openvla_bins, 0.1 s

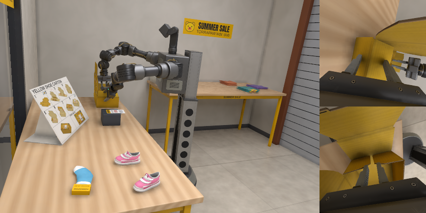R -472 -143 2086, -2 98 19, 95 -5 32, 23. L -411 -79 1853, -58 40 71, -14 -91 40, 62. Base. Camera 550, 9 -96 -27

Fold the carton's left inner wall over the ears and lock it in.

128 128 128 128 128 128 62 127 129 130 112 128 121 137 128 128 128
